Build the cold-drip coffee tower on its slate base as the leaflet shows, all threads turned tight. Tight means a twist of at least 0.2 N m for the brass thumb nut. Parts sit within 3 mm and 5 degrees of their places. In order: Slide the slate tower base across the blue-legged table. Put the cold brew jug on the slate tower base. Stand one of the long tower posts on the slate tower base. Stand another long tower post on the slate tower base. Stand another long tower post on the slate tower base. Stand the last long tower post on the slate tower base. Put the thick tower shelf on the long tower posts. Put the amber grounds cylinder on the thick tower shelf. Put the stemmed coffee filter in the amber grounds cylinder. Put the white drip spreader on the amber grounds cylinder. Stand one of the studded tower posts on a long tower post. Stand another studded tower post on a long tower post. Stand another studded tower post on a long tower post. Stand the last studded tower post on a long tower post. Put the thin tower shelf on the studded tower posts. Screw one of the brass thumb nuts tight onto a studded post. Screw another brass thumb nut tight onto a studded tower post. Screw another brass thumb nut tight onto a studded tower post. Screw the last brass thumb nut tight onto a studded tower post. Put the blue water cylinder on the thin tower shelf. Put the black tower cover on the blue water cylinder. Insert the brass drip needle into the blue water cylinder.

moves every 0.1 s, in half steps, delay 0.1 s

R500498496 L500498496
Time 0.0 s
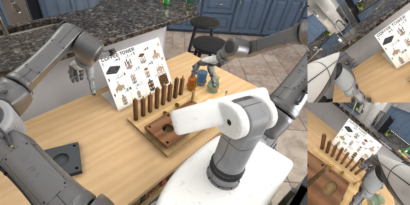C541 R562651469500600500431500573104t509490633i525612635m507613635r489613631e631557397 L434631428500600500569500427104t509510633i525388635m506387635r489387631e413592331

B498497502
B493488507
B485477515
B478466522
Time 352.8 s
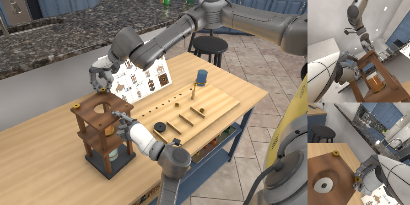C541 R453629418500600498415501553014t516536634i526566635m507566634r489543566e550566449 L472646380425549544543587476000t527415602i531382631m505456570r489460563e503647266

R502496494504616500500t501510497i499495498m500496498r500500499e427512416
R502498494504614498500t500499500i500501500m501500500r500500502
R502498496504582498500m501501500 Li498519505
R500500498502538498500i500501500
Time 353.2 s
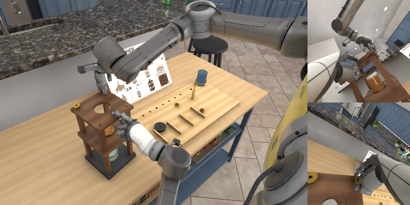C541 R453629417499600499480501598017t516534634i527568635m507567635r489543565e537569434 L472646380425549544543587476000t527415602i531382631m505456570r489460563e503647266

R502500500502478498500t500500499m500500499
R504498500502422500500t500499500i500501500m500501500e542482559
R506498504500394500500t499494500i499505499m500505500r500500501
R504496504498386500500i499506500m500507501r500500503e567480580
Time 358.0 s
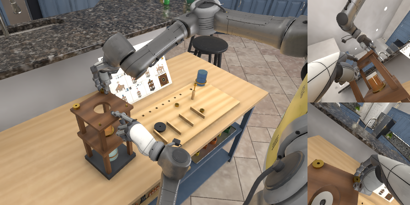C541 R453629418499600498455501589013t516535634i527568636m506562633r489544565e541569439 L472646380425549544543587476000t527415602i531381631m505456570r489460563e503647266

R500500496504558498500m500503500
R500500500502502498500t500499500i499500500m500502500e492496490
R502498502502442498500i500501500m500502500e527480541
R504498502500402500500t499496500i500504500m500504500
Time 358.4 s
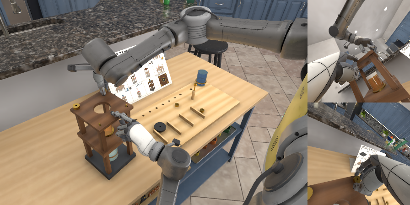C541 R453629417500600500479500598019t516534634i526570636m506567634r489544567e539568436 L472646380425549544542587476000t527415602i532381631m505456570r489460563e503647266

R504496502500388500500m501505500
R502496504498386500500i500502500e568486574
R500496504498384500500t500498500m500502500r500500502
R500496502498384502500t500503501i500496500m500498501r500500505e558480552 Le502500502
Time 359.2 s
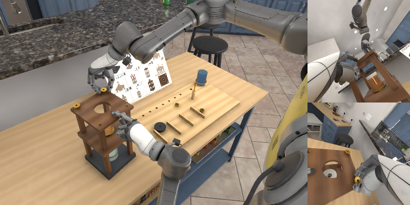C541 R453629418500600501402500479018t515532635i526567636m507566636r489544571e557556456 L472646380425549544542587476000t527415602i531381631m505456570r489460563e503647266

R500500500498498500500t502523492i498490496m499492495r500500498
R500498500500512500500t504532487i497487495m499488494r500500497
R500496498500552500500t503531487i498486495m499487494r500500497e496542500
R500496500500590500500t503531487i497485494m500487494r500500497 L500508498
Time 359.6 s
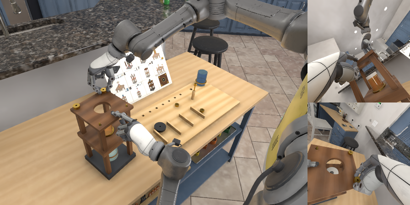C541 R453629418501600500400501493014t516536634i526566635m506565634r489544569e557560456 L472646380425549544543587476000t527415602i531381631m505456570r489460563e503647266

R500496498500610502500t504535484i496482493m500485493r500500497
R500496496502616502500t504537482i496481492m500484492r500500497e442518450
R500496494502618500500t505540480i496480492m499483492r500500497 L500508498
R500496494502616498500t503528489i497486495m499489495e423512419
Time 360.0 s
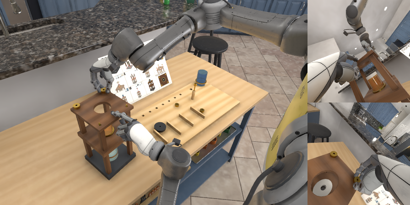C541 R453629418500600499420500560011t516537634i528567636m507562633r489544565e549566448 L472646380425549544543587476000t527415602i531381631m505456570r489460563e503648266

R500498494502616498500t500507498i497494498m500501500r500500501
R500498494504606498500t500498501i498499500m501504501r500500502e431514408
R500500496504566498500
R498500498502516498500t500498500i499499500m500503501
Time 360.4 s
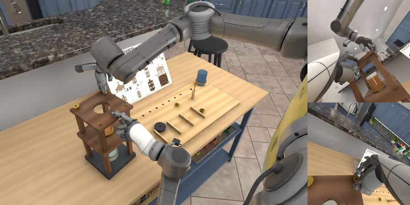C541 R453629417500600499486500599017t516534635i527569636m506565634r489544566e536568433 L472646380425549544543587476000t527415602i531381631m505456570r489460563e503648266

R502500502502454500500i499500499m500502500
R504498502500408500500t500497499i500502499m500505500
R506498502500388500500t499493499i500506499m501509500r500500502e567484582
R504496502498386500500t499494500m501509501r500500504
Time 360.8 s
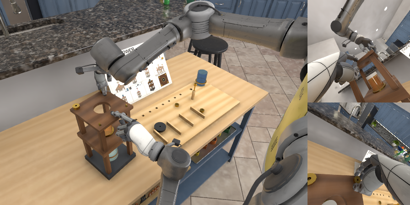C541 R453629417500600500447500585022t515532634i526570635m506570635r489544566e545566444 L472646380425549544543587476000t527415602i531382631m505456570r489460563e503647266

R502496502498386500500t499497500i499503500m500505500e566484566
R500498502498384500500t500503500i499498500m500498500r500500503
R498496504498386502500t501507500i500494500m500493500 Li498520505
R500498504496396502500t502509500i500491500m500490500e523458519 Le500502502
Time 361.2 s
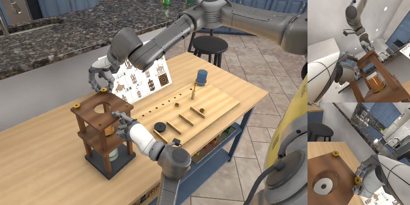C541 R453629418502600501400502507026t515530634i526571635m507573635r489544571e556562455 L472646380425549544542587476000t527415602i531382631m505456570r489460563e503646266

R500498502496434504500t500501500i500496500m500496500
R500498500t500509497i499498499m500498498r500500499 Li498520505
Rt503527490i498491496m499492495r500500497
Rt503531487i498488495m499489494
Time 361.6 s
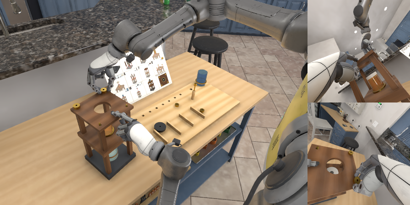C541 R453629418500600500402500478016t516535633i525567635m507568634r489544570e558558456 L472646380425549544543587476000t527415602i531381631m505456570r489460563e503647266

Rt502527488i498487495r500500497
Rt503530486i498485494m500487494r500500497
Rt503534484i497483493m499485493r500500497
Rt504538481i497481492m499483492r500500497
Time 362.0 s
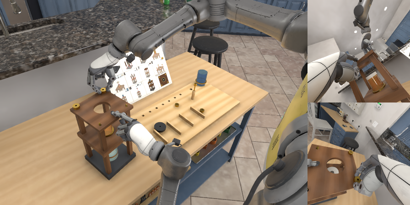C541 R453629418500600500402500478015t516536633i526567634m507567633r489544566e558558456 L472646380425549544543587476000t527415602i531381631m505456570r489460563e503647266

R502498498500506500500t504538481r500501497
R502500500500544498500t504540480i497478492m500481492r500501497e496534498 Le500502500
R500498500500584498500t504540480r500501497
R498496498502608500500t504540479m500480491r500501498
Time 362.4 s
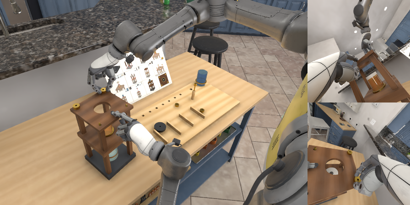C541 R453629418501600499400501499013t516536633i526565634m506567634r489545562e557563456 L472646380425549544543587476000t527415602i531381631m505456570r489460563e503647266

R496496498502616502500t504541479i497482492
R496496498502616500500t504541479r499502499e436520438
R500498498502616500500t503534485i496487494m497484492r500501499
R502498498504616498500t501513496i499499500m498493498r500499500e423510411
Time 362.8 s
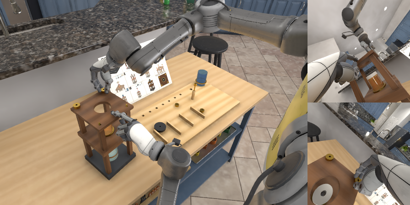C541 R453629417500600498431501572010t516537633i526558632m509568635r489546560e545568445 L472646380425549544543587476000t527415602i532381631m505456570r489460563e503647266

R504500498504612498500t500498500i501506502m500498500
R502502498502574498500i502509503m501499499
R502504498502526498500t499494501i502506502m500499499
R504502502502464498500i501503501
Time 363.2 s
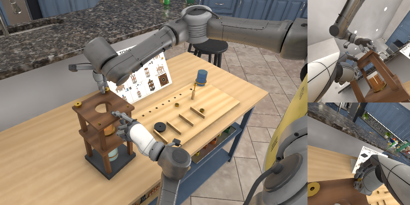C541 R452629417499600499487500599014t516536633i526563634m509570635r489545561e536570432 L472646380425549545542587476000t527415602i531382631m505456570r489460563e503647266

R506498502500414498500t499496500i500504500m500501499e546484566
R508498502500390500500t499493500i500507500m499504499r500500503
R506498502498384500500t499493500i500507501m499506500r500499506e569482580
R502498502498384500500t499496501i499505501m499503501r500499506 Li497520504
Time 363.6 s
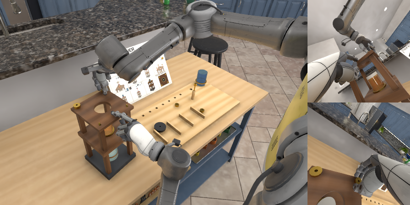C541 R453629417501600501433500575025t515530633i527569634m508573634r489545562e547567447 L472646380425549544542587476000t527415602i531381631m505456570r489460563e503647266

R500496502498386502500t500500501i499501501m499500501r500499508e562482558
R500498502498390502500t501505501i499496501m499495501
R500496502498398500500t501509500i500493500m499492500e527460523
R500496502496424502500t500502500m500490500 Li498520505
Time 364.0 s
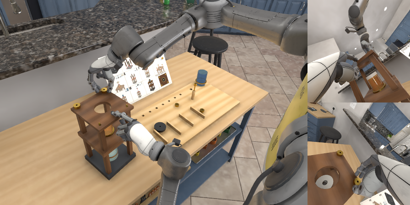C541 R453629418501600501400501504025t515529635i526570636m507572635r489543571e557561455 L472646380425549544542587476000t527415602i530382631m505456570r489460563e503647266

R500498502496462504500t500499500i500495500m500495500
R502502498498488502500t500502499i500499500
Rt502520494i499493497m500494496r500500498
Rt504534487i497487494m499488493r500500497
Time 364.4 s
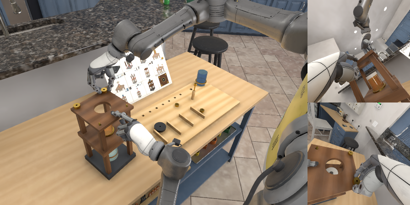C541 R453629418500600500402500478018t515530634i526565636m507565635r489544572e558559456 L472646380425549544543587476000t527415602i530381631m505456570r489460563e503647266

R502500498t503527490i498488495m499491495r500500497 Li499520505
Rt503530489i497485494m499489495r500500497e498494498
Rt503533486i497482493m500487494r500500497
Rt504538483i497480492m500485493r500500497
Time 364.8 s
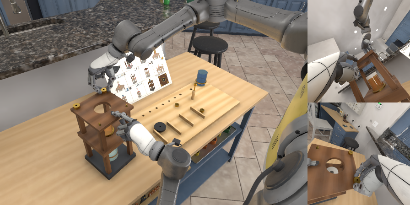C541 R453629418500600500402500478014t516534634i525565635m506563634r489544567e558558456 L472646380425549544543587476000t527415602i531381631m505456570r489460563e503647266

Rt505541480i497478491m499484492r500500497
R500500496500516500500t505543478i496478490m498483491r500501497 Li499520506
R502500496500544500500t505541479r500501497
R502498494500548500500t504537482i492478490m500489494r500501497
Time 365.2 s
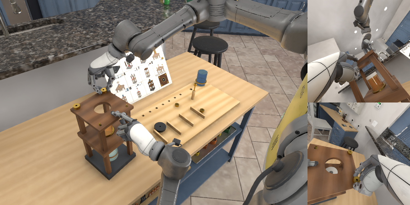C541 R453629419500600500401500486009t516537633i531565635m506560633r489544563e558560456 L472646380425549544542587476000t527415602i530382631m505456570r489460563e503647266

R500498494500528500500t503532485i491481492m500492495r500501498 Li500519505
Rt502529487i491483493m500493496r500501498 Li500518505
Rt502526489i492483493m500495497r500502499
Rt502525491i495483494 Li501518504
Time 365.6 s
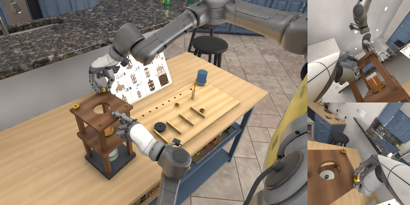C541 R453629418500600500400500504011t516536633i527568636m506560633r489546560e557561456 L472646380425549544543587477000t527415602i530381631m505456570r489460563e503647266

Rt502524490i495481493 Li501518504
R500498494500510500500t502525490i495479492m500495498
R500500494500536500500t502525490i495478492 Li501519504
R500500494500552500500t502529488i495477491m500494497
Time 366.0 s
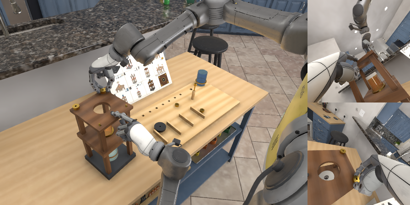C541 R453629418500600500401500514012t516535634i527567636m506561633r489547560e557562455 L472646380425549544543587476000t527415602i531381631m505456570r489460563e503647266

R500498494500538500500t503531486m500493496
Rt503531487m500491495
Rt503531487
Rt503533485m500490495
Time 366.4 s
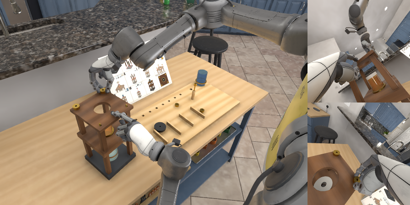C541 R453629418500600499405500530013t516535634i525567635m506562633r489547560e555564454 L472646380425549544543587476000t527415602i532382631m505456570r489460563e503647266

R502500498t503533486
R502500500t502532486 Li499518505
R504500502t502532486
R506500504t502532486m499490496
R506498504t502532486i497477490m499491496e498494502
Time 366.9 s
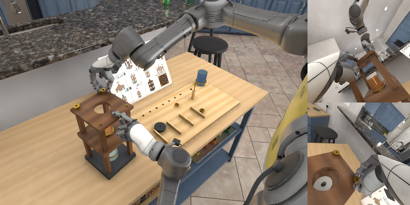C541 R453629418500600500405500530013t516535634i525567636m507562633r489547560e556564454 L472646380425549544543587476000t527415602i532381631m505456570r489460563e503647266

R504498502t502532486
Rt502532486 Li498519505
Rt501527489i495480492m500493497
Rt500520493i495484494m501497499
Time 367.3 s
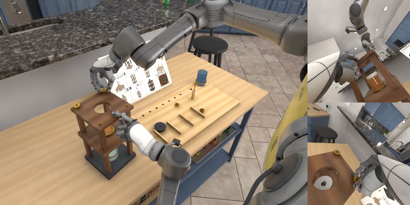C541 R453629419500600500405500530012t516535634i527566635m506562633r489547560e556563455 L472646380425549544543587476000t527415602i532381631m505456570r489460563e503648266

Rt500520493
Rt499520493 Li497519505
R502498502t499521492
R504498502t500523492i497482493
Rt500525490i497481492m500495498 Li498520505
Rt501531487i497478490m499492496
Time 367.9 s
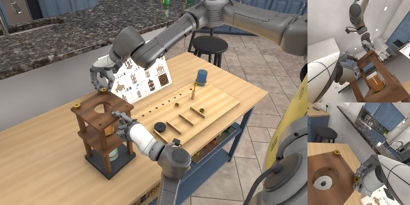C541 R454629419500600500405500530014t516535634i526567636m507562634r489547560e556563455 L472646380425549544543587476000t527415602i532381631m505456570r489460563e503648266

Rt502535484i496476489m499490495
Rt502534484i495477490 Li497520505
Rt500516495i497490497m500496498
R502496502t500499500i500501500m501500500
Rm501501500
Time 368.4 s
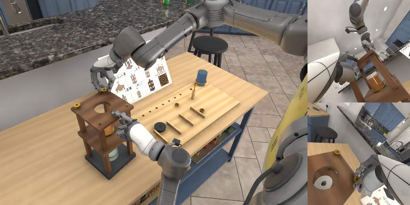C541 R454629419500600500405500530013t516535634i527567636m506562633r489547560e556563455 L472646380425549544543587476000t527415602i531381631m505456570r489460563e503648266

Rt500499500i499501500m500501500
R502496500t500499500m500501500
Rt500498500i500501500m500502500
Rt499495500i500505500m500507501r500499502
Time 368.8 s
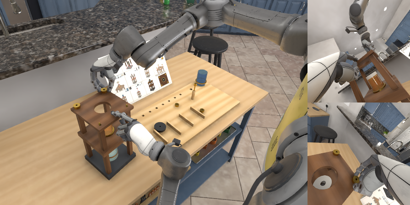C541 R454628419500600500405500530018t516532634i527570636m507564634r489547560e556562455 L472646380425549544542587476000t527415602i531381631m505456570r489460563e503648266

Rt499492500i499509499m500511501r500498505
Rt499494500i499506499m500510501r500499506
Rr500499506
Rr500499505
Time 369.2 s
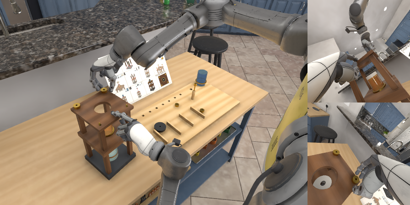C541 R454628419500600500405500530034t514525634i526577635m507575635r489545566e556562455 L472646380425549544542587476000t527415602i531381631m505456570r489460563e503648266

R500498498r500498504
R500482498
R502458500
R512438508m500501500r500500501 Li498521506
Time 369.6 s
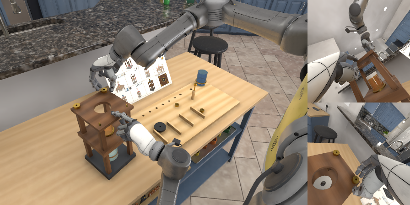C541 R454626419500600500405500530036t514525634i526577635m507576635r489543571e556560455 L472646380425549544542587476000t527415602i531381631m505456570r489460563e503648266

R525430517t500499500m500502500
R545458531500506500500e537466525
R563502546500514498500 Li498519505
R572538554500518498500
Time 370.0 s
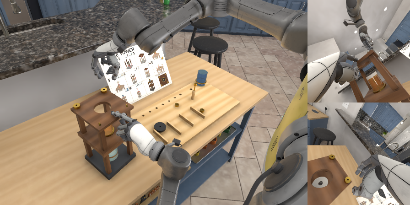C541 R460616424499600500406499533037t514524634i526577635m507578635r489543571e565554461 L472646380425549544542587476000t527415602i531382632m505456570r489460563e503647266

R574558556500518500500
R574564556500516500500 Li499518504
R576564554500514498500e565530534
R576562554500514498500e565528526
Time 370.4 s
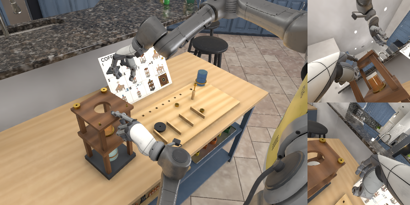C541 R476628436499600500410499544037t514524634i526577635m507578635r489543571e579561468 L472646380425549544542587476000t527415602i531381631m505456570r489460563e503647266

R576562554500514498500e563530524
R574564554500516500500e565534520
R576564554500516500500e569536518
R576562556500516500500e566532514
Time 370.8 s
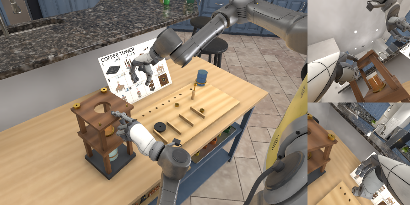C541 R494643450499600500417500555037t514524634i526577635m507578635r489543571e594568473 L472646380425549544542587476000t527415602i531381631m505456570r489460563e503647266

R576564554500514498500e568526512
R574562554500514500500e564526508 Li498519505
R574564554500516500500e564524506
R574562554500516500500
